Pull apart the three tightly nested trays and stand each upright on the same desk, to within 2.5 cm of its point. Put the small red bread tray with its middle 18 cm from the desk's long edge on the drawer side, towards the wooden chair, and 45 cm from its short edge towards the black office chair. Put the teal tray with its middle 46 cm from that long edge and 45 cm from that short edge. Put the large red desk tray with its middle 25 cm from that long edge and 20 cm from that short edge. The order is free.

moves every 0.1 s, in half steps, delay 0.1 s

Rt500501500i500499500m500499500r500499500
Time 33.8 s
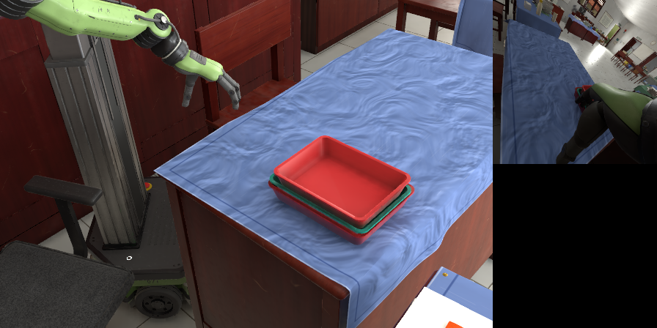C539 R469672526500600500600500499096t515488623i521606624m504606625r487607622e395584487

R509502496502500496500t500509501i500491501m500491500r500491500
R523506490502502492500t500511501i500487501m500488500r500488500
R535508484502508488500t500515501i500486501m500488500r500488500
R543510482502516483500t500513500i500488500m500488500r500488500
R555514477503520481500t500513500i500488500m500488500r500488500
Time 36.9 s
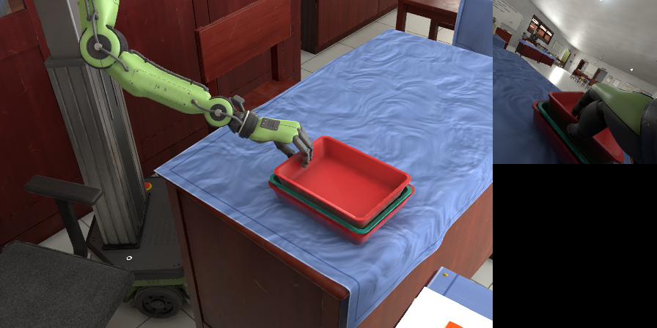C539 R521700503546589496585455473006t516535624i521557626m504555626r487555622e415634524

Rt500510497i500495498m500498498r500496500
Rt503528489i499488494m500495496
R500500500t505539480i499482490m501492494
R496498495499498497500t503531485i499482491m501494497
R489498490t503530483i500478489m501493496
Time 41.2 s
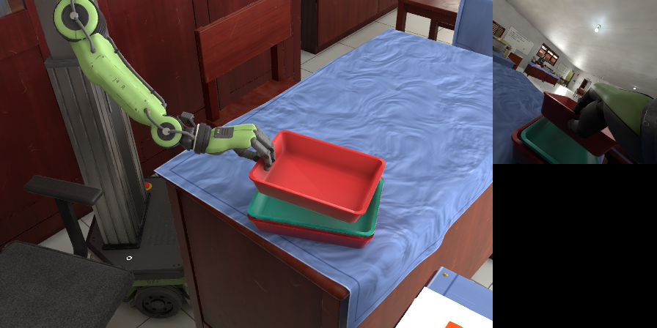C539 R500687487561579502579439489000t518542622i521556625m505551624r488547620e409614515

R510498589497488489500
R511500591497490489500
R510502593497492489500
R510504593498496490500
R512506594497498492500
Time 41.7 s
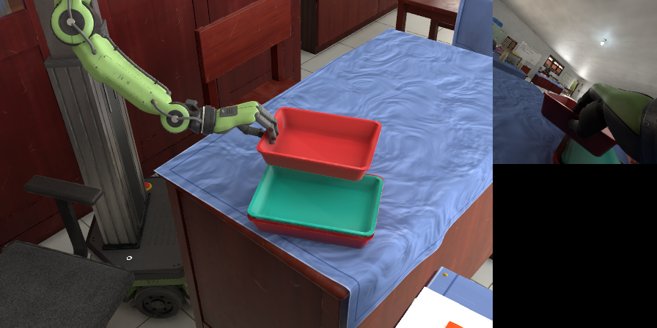C539 R503687512567574506575433498000t518542622i521556625m504550624r488547620e404619524

R511510591497500492500
R510514589m501484488
R510516584498502495500
R510520584500504496500
R511522582
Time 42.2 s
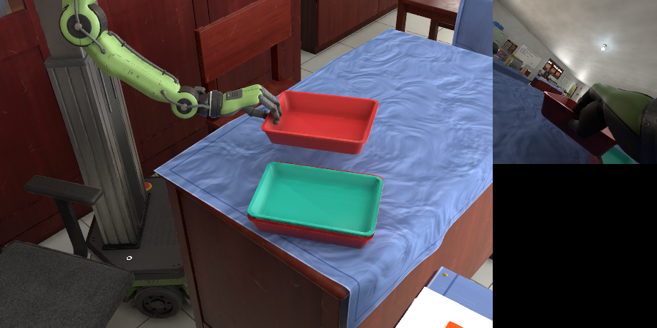C539 R506691536570572504572430498000t518542622i521556625m505551624r488547620e402625539

R509526582498504499500
R509526579
R509526579500502500500
R509526579m501483487r500499500
R509528579
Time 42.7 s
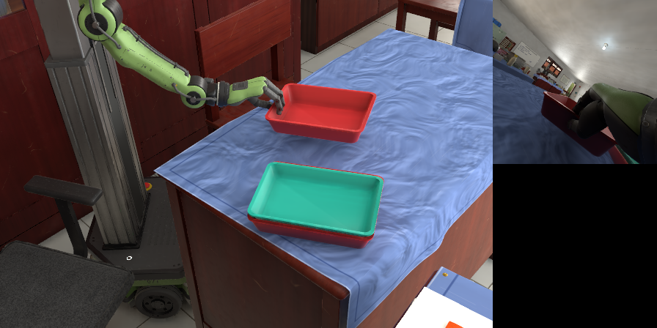C539 R509699558569572502572431496000t519542622i521556625m505551624r488547620e407630557

R509528579500500500500
R510524573
R508520563m502483487r499500500
R505516547500498500500
R503510533
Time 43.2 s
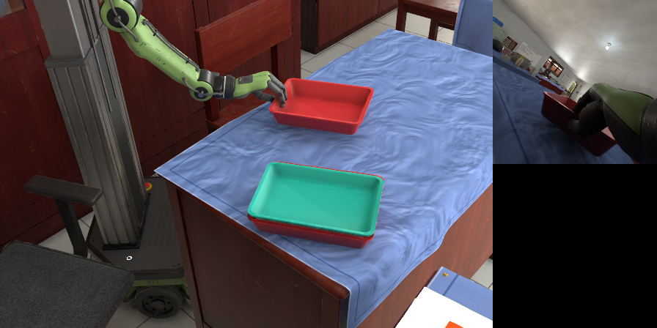C539 R512706578568573503573432496000t518542622i521556625m504550623r488548621e417631570

R502504517r500502501
hold
Ri498476487r501500500
hold
Rr500497498
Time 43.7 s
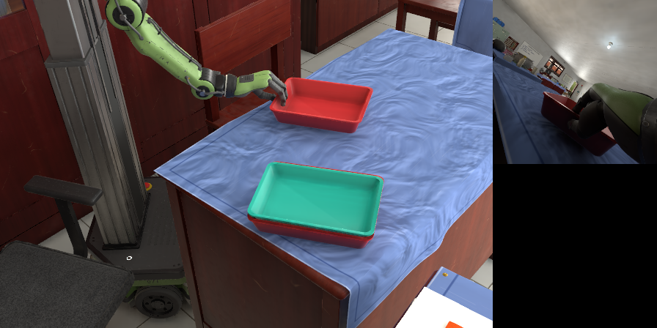C539 R512707581568574503574432496000t518542622i521556625m504550623r488549622e420630572

hold
R498496499
R497494501
Rt494530483r501500500
hold
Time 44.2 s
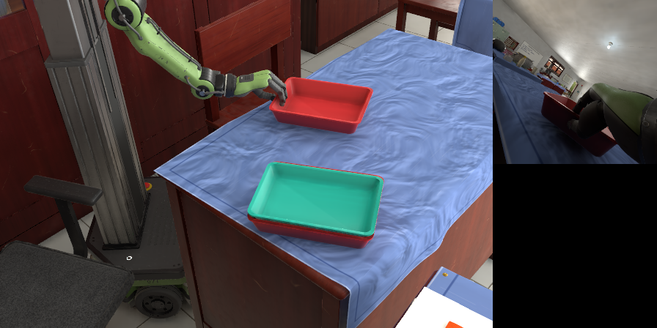C539 R512707581568574503574432496000t518542622i521556625m504550623r487547620e419631572

hold
R499498497500500500500r500498499
R500498496503500504500
R500500496504502505500
R500504496504502505500
R499512497504500502500
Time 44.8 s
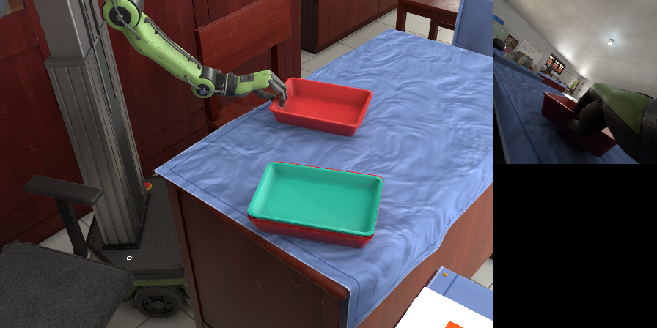C539 R512707580565576505576435494000t518542622i521556625m504550623r488547620e418631572

R498516499
R497514501
R498510499500500500500t495523489i499481491m501487491r500499500
Rt498508497i500493498m501495497r500499500
Rt500499500i501501500m500501500r500501500
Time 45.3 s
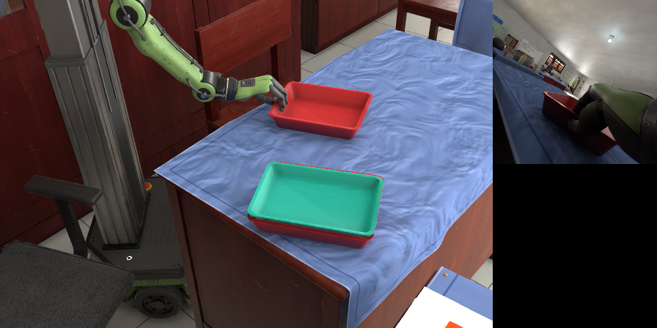C539 R512711580564577506577436493000t518542622i520556625m504551623r488547620e422630571

Rt500498500i502502500m499501500r500502500
Rt499497500i501503500m499503500r500504500
Rt499496500i500503499m500503499r500505500
Rt498490501i501507500m500511500r500510500
Rt497491502m500510501r500509500
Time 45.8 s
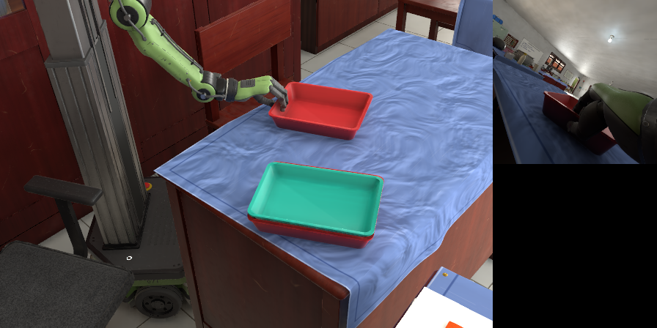C539 R511711580564577506577436493003t518539622i521560625m504554624r488551621e422630571

Ri500503501r500511501
hold
Ri500499500m500501501r500505501
hold
hold
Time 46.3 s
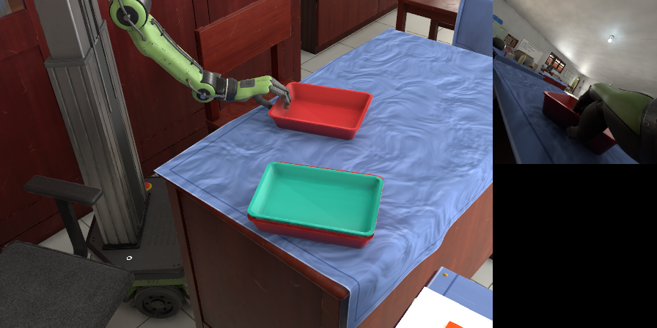C539 R511711580564577506577436493020t515529624i521564625m504565625r488565622e422630571

hold
R492486489499502497500
R482472477499502493500
R474464468499502488500
R471460465498502486500
R473460461498500487500
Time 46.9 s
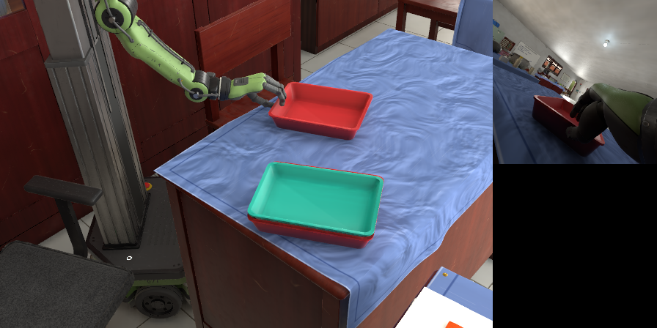C539 R508705574569573505573432493020t515529624i521564625m504565625r488565622e414631569

R477462457498500490500t500501500r500498500
R484466444499498497500t500506498i500497499m500498499
R487466430501498507500t500502500i500498500m500498500
R488464415501496512500t500507498i500496499m500498499
R488462406499496515500t501513496i500493498m500497499
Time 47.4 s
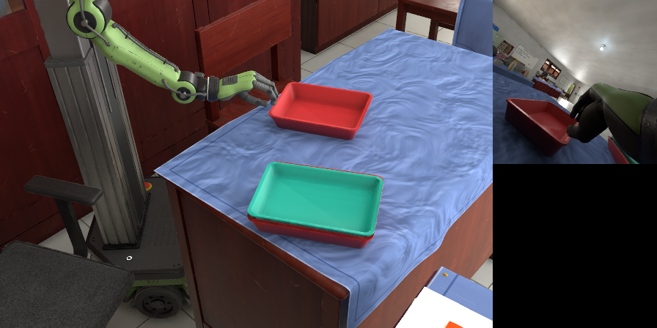C539 R502695559569572505572431494015t515533624i521562625m504563625r488563622e400629559

R490462402498496517500t500498500i500501500m501500500
R493462401500496518500t499494502i500502501m500500501
R493464401500498518500
R493464401498498517500
R493464401498500517500
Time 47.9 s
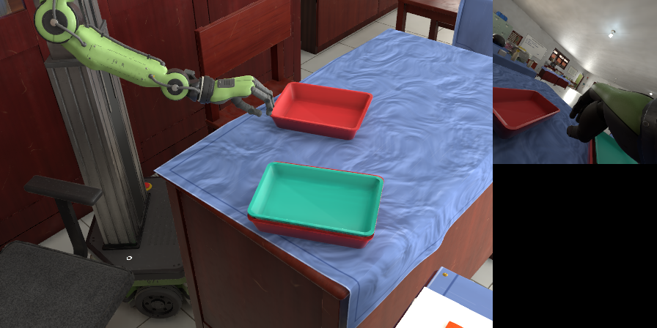C539 R499684532556582507583444497015t515532624i521562625m504562625r488563622e391621534

R494464400500502518500
R494464402500504518500
R494462402497504519500
R493462401497506519500
R491464405500508518500
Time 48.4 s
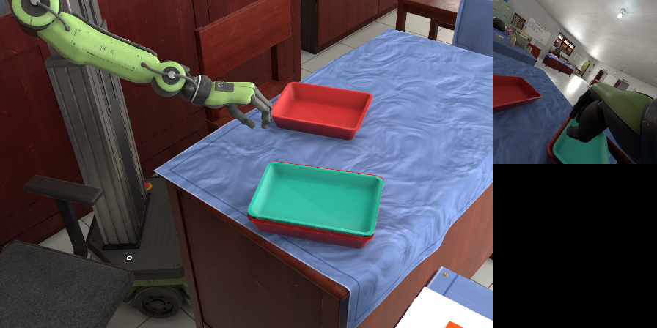C539 R496674504541591505591459496016t515531624i521562625m504562625r488563622e392603508

R493468418499508515500
R495474432498508512500
R495482453500508509500
R498488470499506506500
R498494486
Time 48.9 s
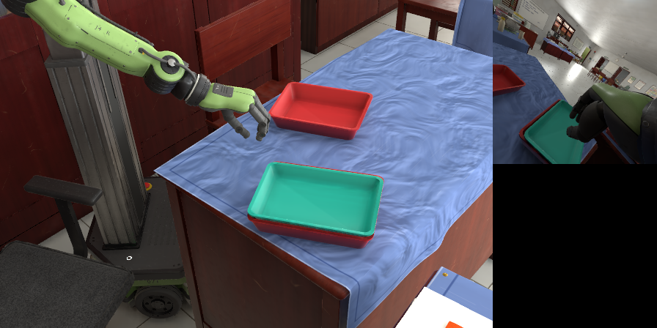C539 R494667485530595502595470489016t515531624i521562625m504562625r488563622e398586493

hold
hold
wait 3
R501500503
hold
hold
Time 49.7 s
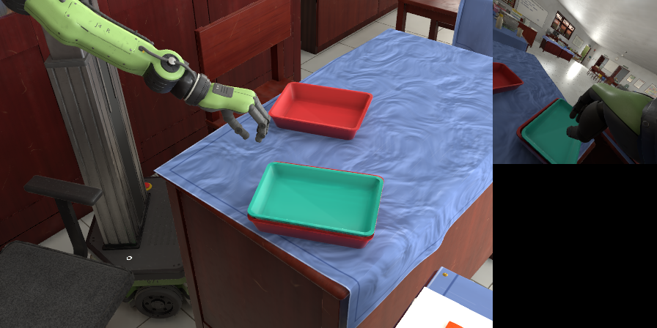C539 R494667484530595501595471489016t515531624i521562625m504562625r488563622e398584492

hold
R500504500
R500514500e501512498
R500528500e502526496
R500542500e499542502
R500554500e495556509
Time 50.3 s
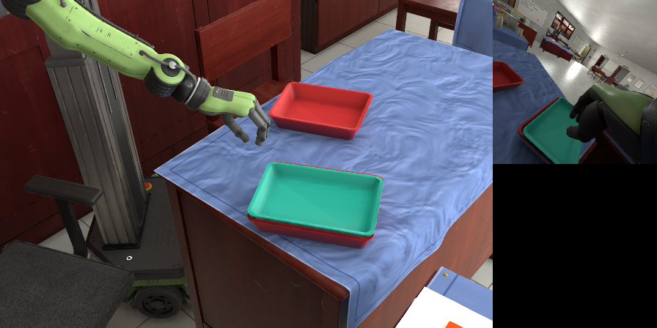C539 R493670485530595501595471489016t515531624i521562625m504562625r488563622e398588492

R502552501e497554505
R502546501e499546502
R502542501e500542500
R500546500e500546500
R501546498e499544502
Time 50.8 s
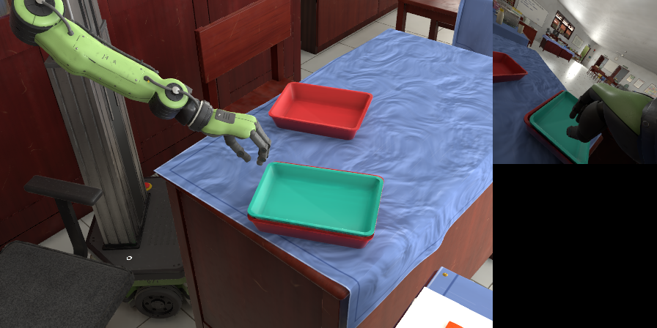C539 R493683485530595501595470489016t515531624i521562625m504562625r488563622e398601493

R503544499e500544500
R502538501e503536495
R502526501e505522491
R500512500e503508495
hold
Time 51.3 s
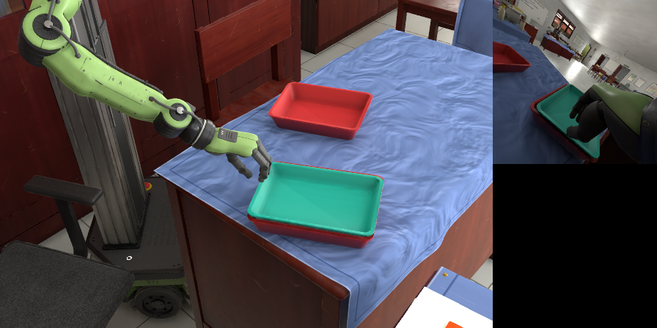C539 R493694485530595501595471489016t515531624i521562625m504562625r488563622e398612492

hold
R502508501498506499500
R506520501496512500500
R509526500493516501500
R510530498492516503500t500505500i500496500m500495500r500496500
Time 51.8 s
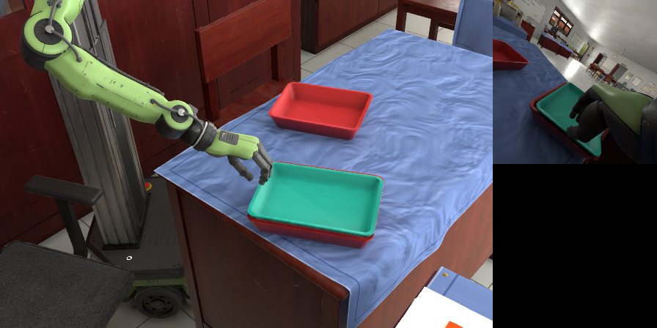C539 R494696484530595499594470485016t515531624i521562625m504562625r488563622e398615494

R510530498492514503500t500506500i500495500r500495500
R509528500494510503500i500495500m500495500r500495500
R506516501t500505500i500495500m500494500r500495500
R504506500498502499500i500495500m500495500r500495500
R501500498500500500500t500500499i500495500m500494500r500495500
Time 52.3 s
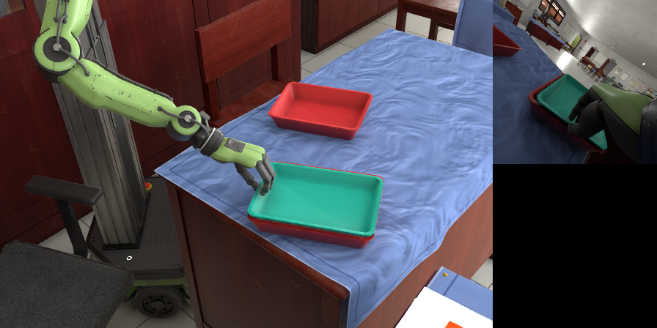C539 R496703484527596490593471477005t515537625i521556626m504556626r488557622e398626501

R500500500t501505498i500498499m500499499r500493500
Rt502522491i499490495m501495497r500495500
Rt505536482i498482490m501491494
Rt506542475i498477487m501488493r501493496
Rt506540476i498478488r501492496
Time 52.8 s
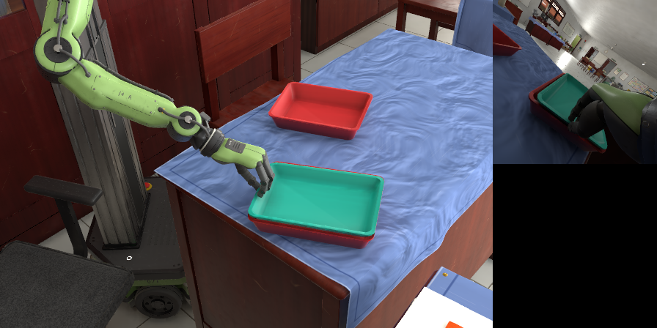C539 R496703484528596490593471477000t515540624i522553625m504552625r487551622e398626501

R503498499
R501498498
Rr502493497
hold
hold
R500486500
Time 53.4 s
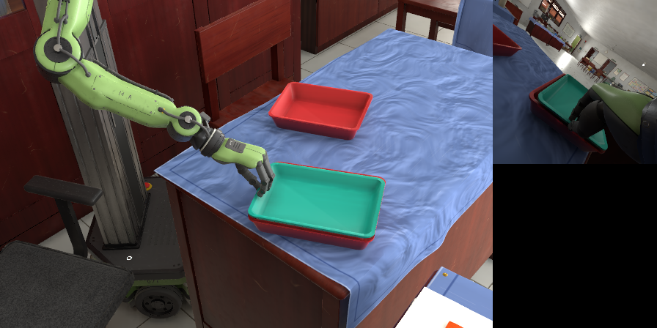C539 R496703484528595490593470477000t515540624i520553625m503552625r487550622e398626501

R500474500501502503500
R497466501502502505500
R493464501502500505500
R484474505503500508500
R477488509503500508500
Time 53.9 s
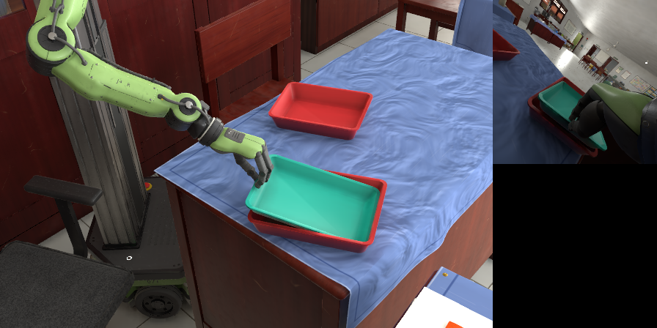C539 R495696484524597490594474477000t515541623i520553625m503552625r487549622e398618496

R480504508502500505500t505538477
R488512505t503530484i499482491m501491495r501495497
R495510502t501511496i500494497m500497498r500498499
Rt500499500i499501500m500501500r500501500
Rt500498500i498502500m500502500r500502500
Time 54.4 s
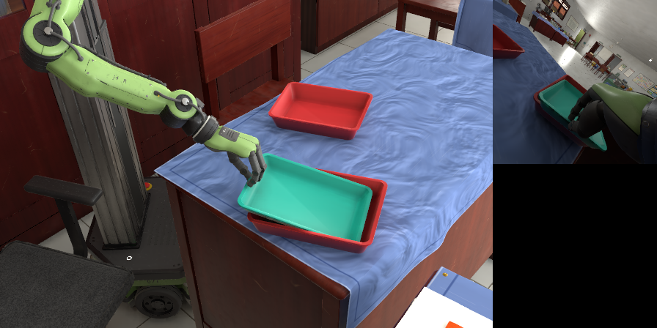C539 R492697485521597491595478477000t515540624i522554625m503553625r487550621e397615494

Rt500497500i499503500m500503500r500503500
Rt500496500i500504500m500504500r500504500
Rt500492500i500507500m500508500r499515501
Rt500494500m501507500r501511500
Ri501504500r500508500
